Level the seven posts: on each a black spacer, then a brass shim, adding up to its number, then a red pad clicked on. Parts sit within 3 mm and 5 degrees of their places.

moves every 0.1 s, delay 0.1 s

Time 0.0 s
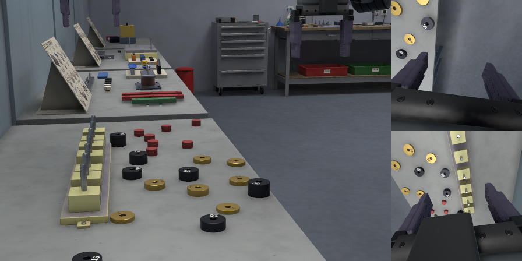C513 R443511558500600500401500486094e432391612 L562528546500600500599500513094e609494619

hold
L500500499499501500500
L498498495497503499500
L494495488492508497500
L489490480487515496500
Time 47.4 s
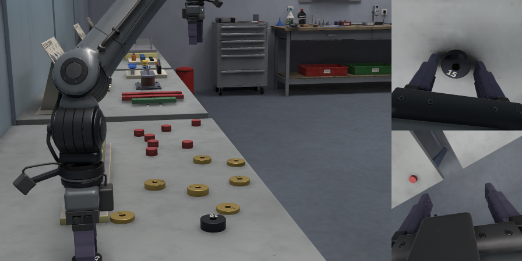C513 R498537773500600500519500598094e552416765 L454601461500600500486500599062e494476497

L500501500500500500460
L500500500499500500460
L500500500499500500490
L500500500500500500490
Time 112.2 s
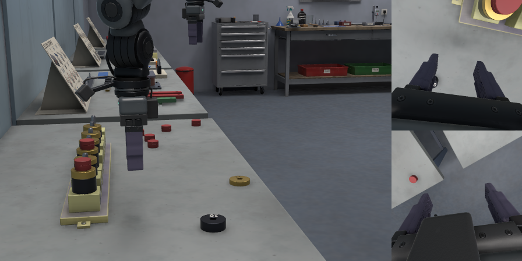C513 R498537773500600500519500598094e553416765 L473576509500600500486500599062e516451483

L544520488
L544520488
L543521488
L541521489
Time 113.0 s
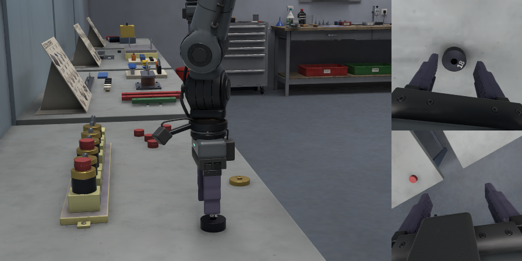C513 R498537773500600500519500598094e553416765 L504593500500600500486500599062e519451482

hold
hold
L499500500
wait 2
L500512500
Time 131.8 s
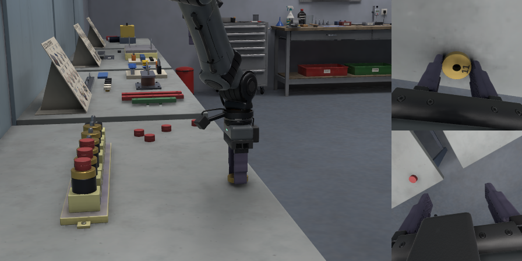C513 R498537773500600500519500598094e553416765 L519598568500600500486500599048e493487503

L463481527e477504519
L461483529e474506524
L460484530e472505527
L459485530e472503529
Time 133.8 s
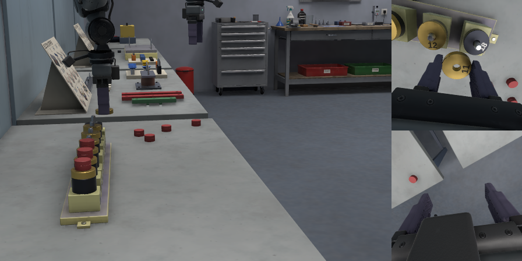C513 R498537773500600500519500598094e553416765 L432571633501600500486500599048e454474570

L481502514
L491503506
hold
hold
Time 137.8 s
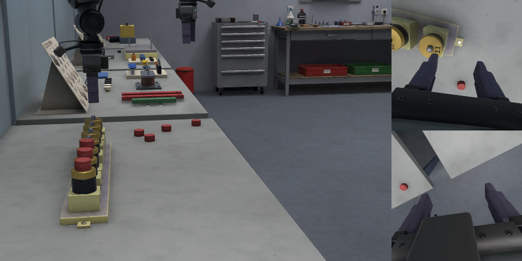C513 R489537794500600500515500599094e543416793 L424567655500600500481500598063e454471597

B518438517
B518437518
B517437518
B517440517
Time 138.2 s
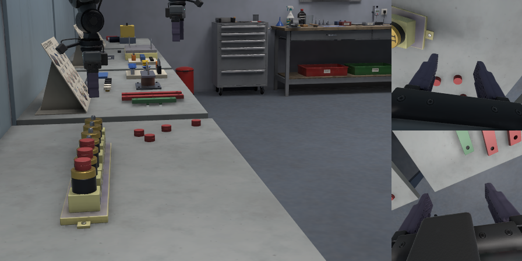C513 R478537820500600500509500600094e531416821 L420567677500600500476500597063e453471621

B516444516
B514450514
B512456512
B510464510
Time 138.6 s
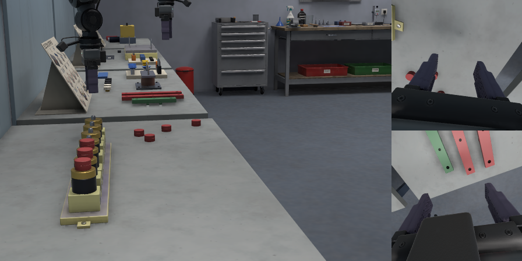C513 R466537841500600500505500600094e521416843 L416567696500600500471500596063e451471640

B507473507
B504483505
hold
hold
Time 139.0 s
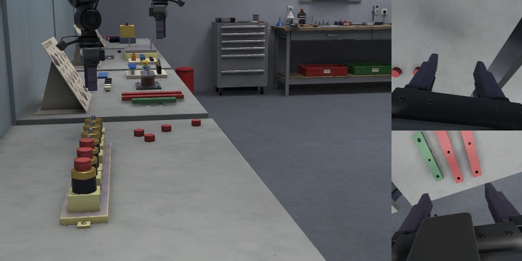C513 R461536850500600500503500600094e517416851 L414567704500600500470500595063e451471647

hold
hold
hold
hold
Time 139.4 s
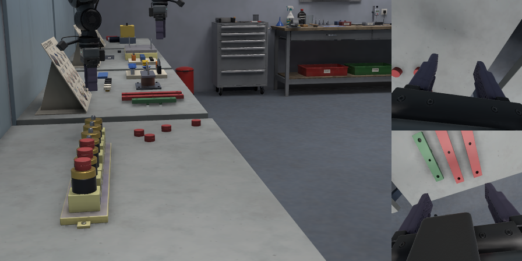C513 R462537849500600500503500600094e517416851 L414567703500600500470500595063e451471646

hold
L510506496500502500500
L520513491500503500500
L530519487500503500500
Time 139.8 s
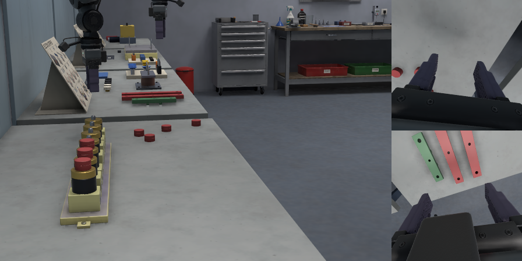C513 R462537849500600500503500600094e517416851 L418570701500600500472500596063e452473643

L535521485500504500484
L537522484500504500500
L537522484500504500500
L537522485500504500500
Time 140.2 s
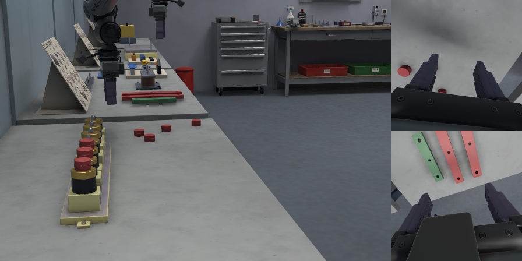C513 R462537849500600500503500600094e517416851 L434579694500600500477500597047e456479632

L537522484500504500500
L534522485501503500500
L531522487500503499500
L522519491500504499500
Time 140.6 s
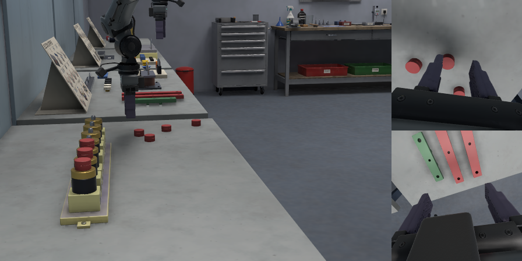C513 R462537849500600500503500600094e517416851 L449589688500600500483500598047e461485624

L513516495500504500500
L505509497
hold
hold
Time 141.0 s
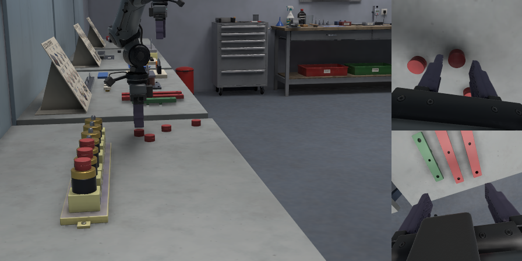C513 R462537849500600500503500600094e517416851 L453593686500600500486500599047e463487623

L500512500
L500523500500500500460
L501518501500500500460
L500507501501500500460
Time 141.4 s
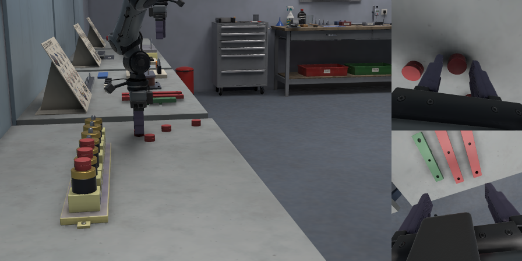C513 R462537849500600500503500600094e517416851 L453600686500600500486500599047e464490625

hold
L499501499500500500500
L500500500500500500469
hold
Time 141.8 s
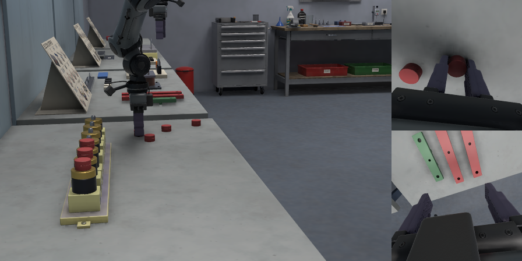C513 R462537849500600500503500600094e517416851 L453600686500600500486500599031e464490625

hold
hold
L497489494e496490495
L493477487
L487470476
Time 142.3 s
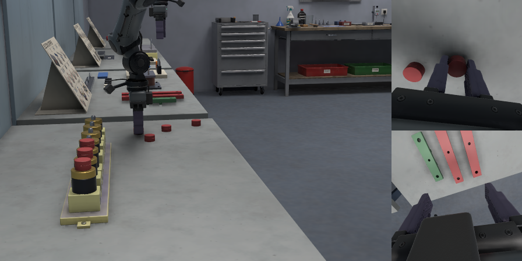C513 R462537849500600500503500600094e517416851 L451595684500600500486499599031e463486621

L484469468
L481470464
L480472462
L480475460
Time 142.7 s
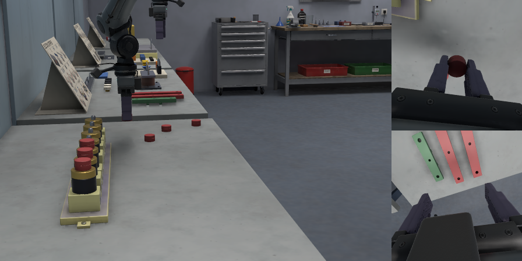C513 R462537849500600500503500600094e517416851 L443582668500600500486500599031e465476608

L479477460
L478479459
L478481458
L480485459
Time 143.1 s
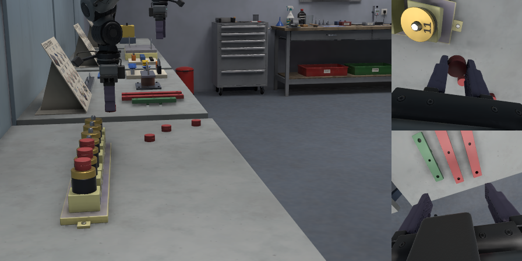C513 R462537849500600500503500600094e517416851 L433573650500600500486500599031e470468597

L481490462
L484498471
L489504481
L496504491
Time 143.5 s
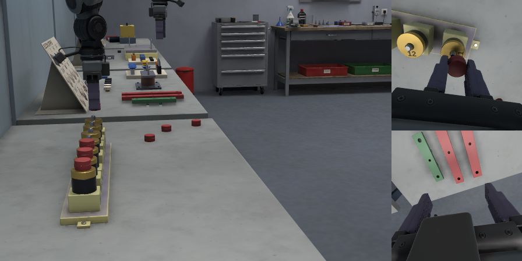C513 R462537849500600500503500600094e517416851 L426571637500600501486499599031e473465593

hold
L500500500
hold
L500501501
L500504500
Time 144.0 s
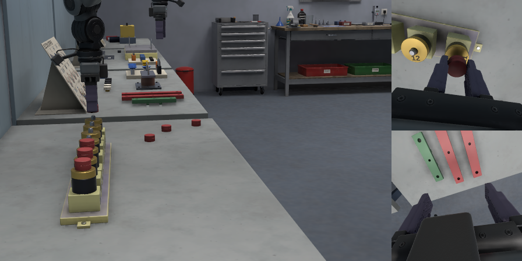C513 R462537849500600500503500600094e517416851 L426572637500600500486500599031e473465593

L500508500e497501503
L500510501
L499510500
L500511499
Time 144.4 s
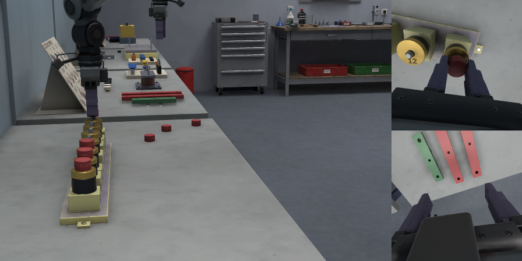C513 R462537849500600500503500600094e517416851 L426575637500600500486500599031e472466594

L500511500
L500508500
hold
L500503500
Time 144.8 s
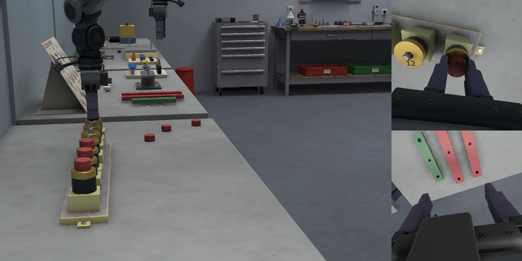C513 R462537849500600500503500600094e517416851 L426577637500600500486500599031e472467595

L500499500
L499498500
L499497500
hold
hold
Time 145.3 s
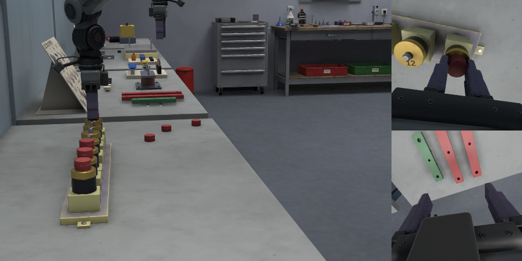C513 R462537849500600500503500600094e517416851 L426577637500600500486500599031e472467594

L499497500500500500515
hold
hold
L500498500
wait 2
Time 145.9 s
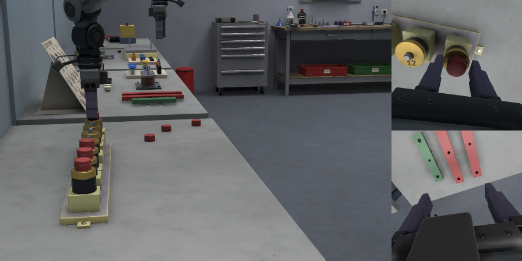C513 R462537849500600500503500600094e517416851 L426576637500600500486500599046e472467594

L501493501
L503480504
L509475513
L519479526
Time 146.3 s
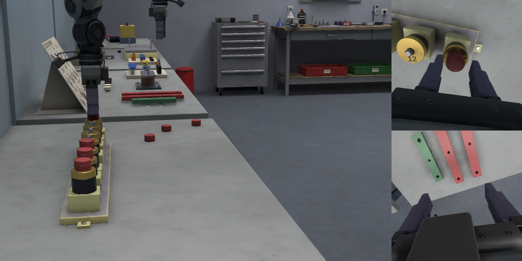C513 R462537849500600500503500600094e517416851 L427570638500600500486500599046e473464593

L527490538
L529502542
L530512542e487511518
L530516541
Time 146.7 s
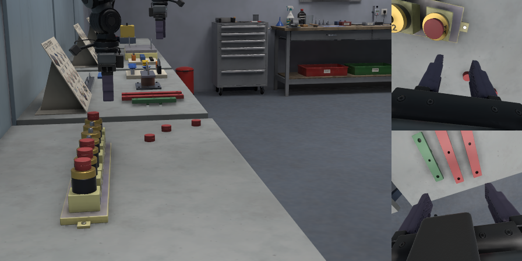C513 R462537849500600500503500600094e517416851 L439568654500600500486500599046e469467597

L529518541
L529519540
L529520540
L528520540
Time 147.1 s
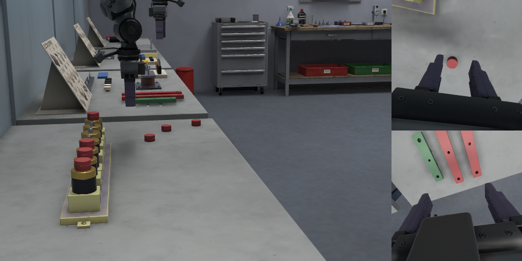C513 R462537849500600500503500600094e517416851 L452576672500600500486500599046e464476609

L528520540
L528521540
L527521538
L526520536
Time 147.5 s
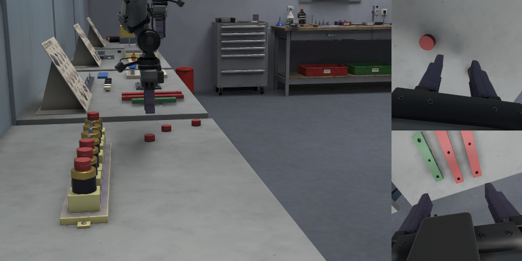C513 R462537849500600500503500600094e517416851 L465585690500600500486500599046e462487624

L521519530e500517532
L514517521
L507511511
L503504503
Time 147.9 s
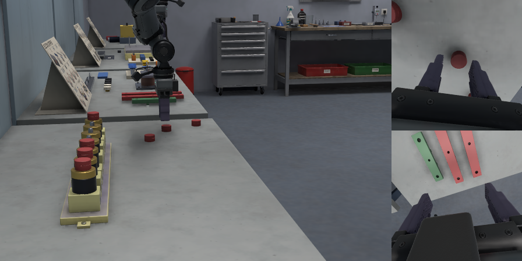C513 R462537849500600501503499600094e517416851 L473593701500600500486500599046e462493635

L501501500
hold
L500500500
L500506500
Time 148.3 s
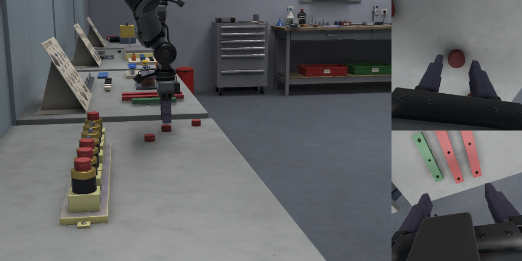C513 R462537849500600500503500600094e517416851 L473594702500600500486500599046e463493635

L500518500
L501521500500500500460
L500512500500500500460
L499504500500500500460
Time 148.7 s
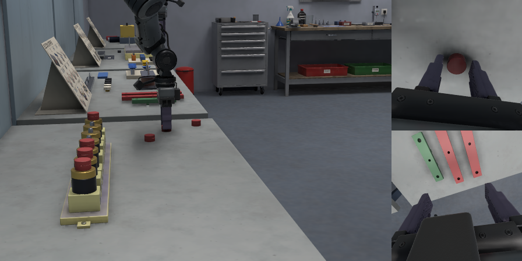C513 R462537849500600500503500600094e517416851 L473600702500600500486500599046e464496636

hold
hold
L500500500500500500467
hold
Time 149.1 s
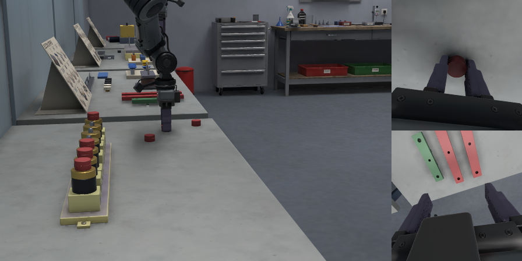C513 R462537849500600500503500600094e517416851 L473601702500600500486500599031e464496636

hold
hold
L496489492
L491478483
L485473471
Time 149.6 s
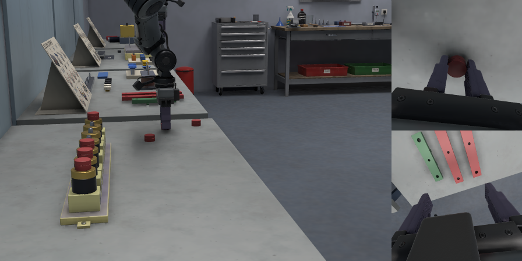C513 R462537849500600500503500600094e517416851 L471596698500600500486500599031e463493632

L482473463
L480474460
L479477458
L478479457
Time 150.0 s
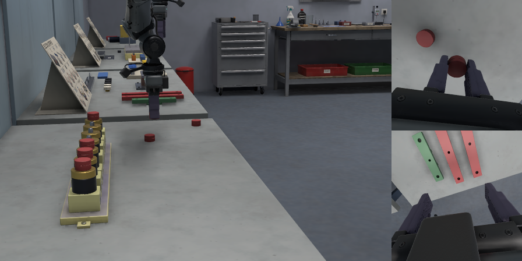C513 R462537849500600500503500600094e517416851 L463584681500600500486500599031e464482614

L478480457e509473465
L477482457
L477484456
L477485455
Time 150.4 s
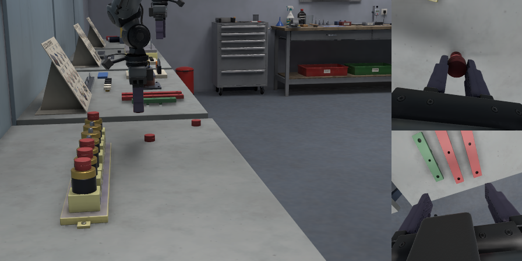C513 R462537849500600500503500600094e517416851 L452576662500600500486500599031e470471599

L477486454
L477488454
L477490454
L476493454
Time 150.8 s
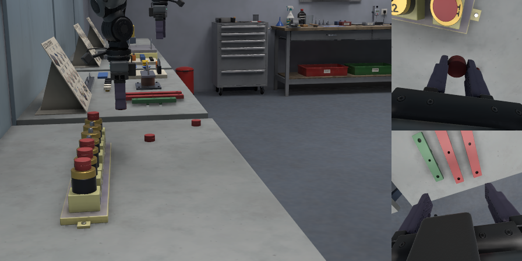C513 R462537849500600500503500600094e517416851 L442571641500600500486500599031e477464588

L476494454e511488488
L477497456e507489492
L479501460499500501500e505494495
L485505470
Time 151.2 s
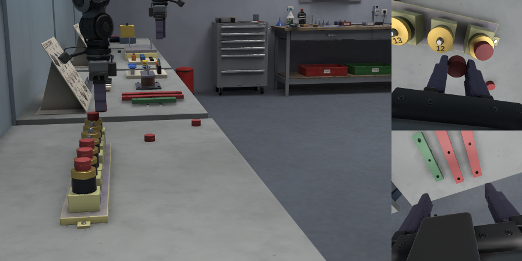C513 R462537849500600500503500600094e517416851 L432569622500600500486500599031e481460585

L490507480
L495505490
hold
hold
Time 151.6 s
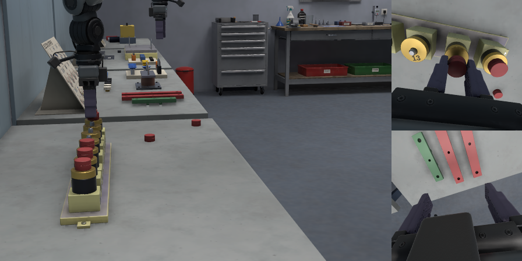C513 R462537849500600500503500600094e517416851 L429571617500600500486500599031e481461585

L500505500
L500510500
L501511500
L500510500
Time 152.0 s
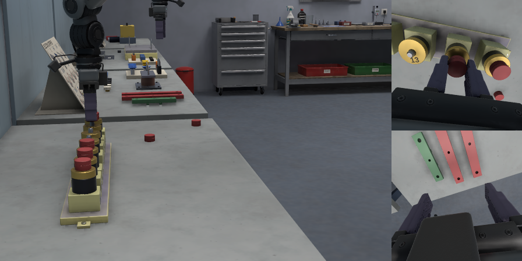C513 R462537849500600500503500600094e517416851 L429575617500600500486500599031e481463585

L500510500
L500510500
L500508500
L500508500500500500500
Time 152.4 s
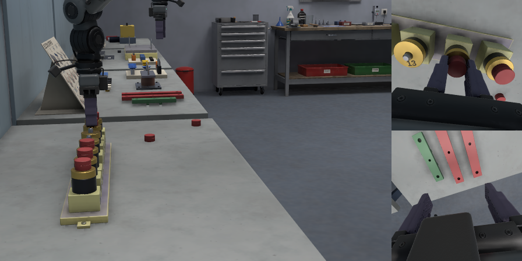C513 R462537849500600500503500600094e517416851 L429577617500600500486500599031e480464586

L500503500
L500499500
L500498500
hold
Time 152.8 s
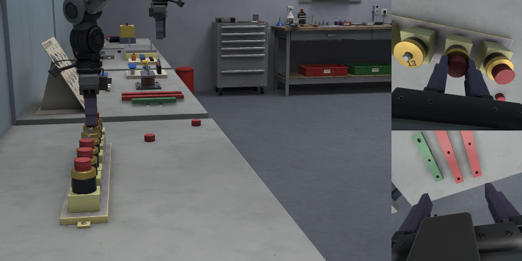C513 R462537849500600500503500600094e517416851 L429577617500600500486500599031e480464586

hold
L500498500500500500515
hold
hold
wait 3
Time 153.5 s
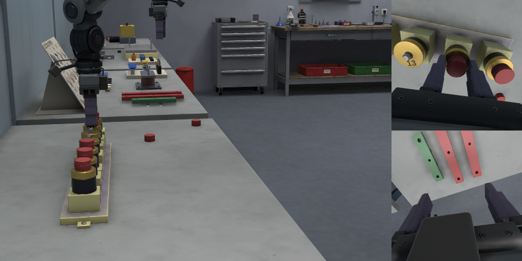C513 R462537849500600500503500600094e517416851 L429576617500600500487500599046e480463586

L500498500
L501487502
L504475506
L511471518
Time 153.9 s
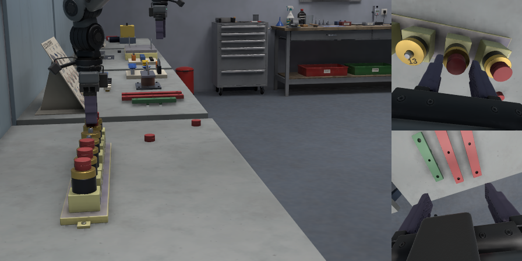C513 R462537849500600500503500600094e517416851 L429572618500600500486500599046e482461584

L519474530
L525486539
L528498542
L528506543e488506510
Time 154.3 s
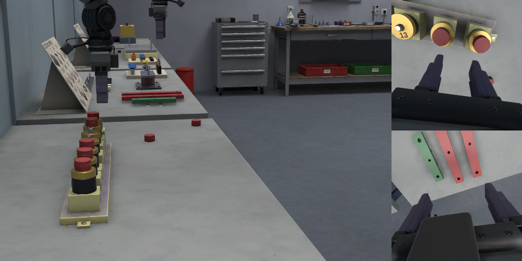C513 R462537849500600500503500600094e517416851 L438563631500600500486500599046e482460584

L527509543
L527512543
L528514542
L527514542
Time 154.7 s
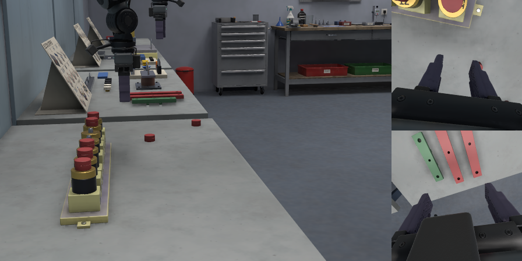C513 R462537849500600500503500600094e517416851 L451568650500600500486500599046e475466591

L527514542
L527515542
L527515542e481519533
L527515542
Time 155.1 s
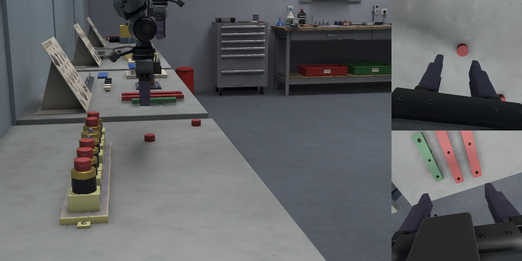C513 R462537849500600500503500600094e517416851 L463574669500600500486500599046e467475604

L527515542
L527514542
L527514542
L527514542
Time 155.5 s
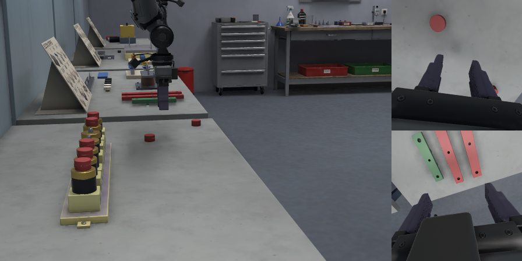C513 R462537849500600500503500600094e517416851 L475581687500600500486500599046e462485622

L527514542
L527514542
L527513541
L526512540
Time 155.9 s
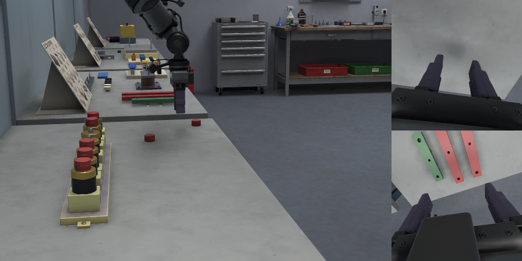C513 R462537849500600500503500600094e517416851 L487587706500600500486500599046e463496643

L523512537
L518512528
L512510517
L505506508
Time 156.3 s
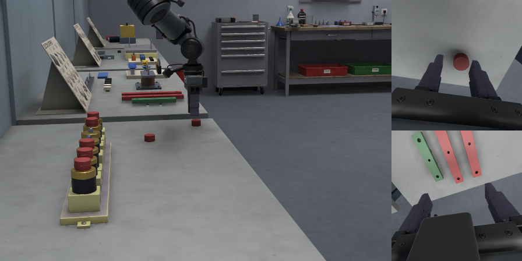C513 R462537850500600501503499600094e517416851 L497593720500600500486500599046e467502657

hold
hold
hold
hold
hold
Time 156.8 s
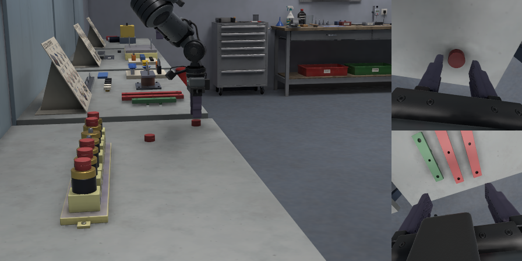C513 R462537849500600500503500600094e517416851 L497593721500600500486500599046e468502657

L500512500e501501501
L500523500500500500460
L501518500500500500460
L501507500500500500460
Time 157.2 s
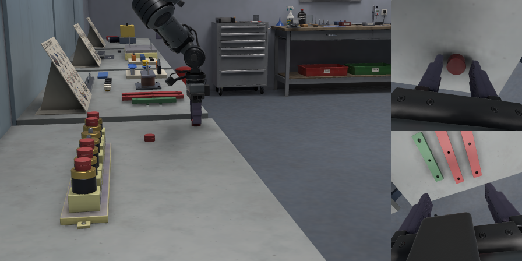C513 R462537849500600500503500600094e517416851 L498600721500600500487500599046e469503658

hold
L500500500500500500461
hold
L500500500
hold
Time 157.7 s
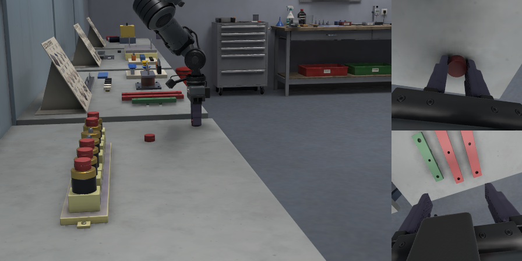C513 R462537849500600500503500600094e517416851 L498601721500600500486500599031e469504658

hold
L495493490
L489486479
L482484467
L479485460500500500500
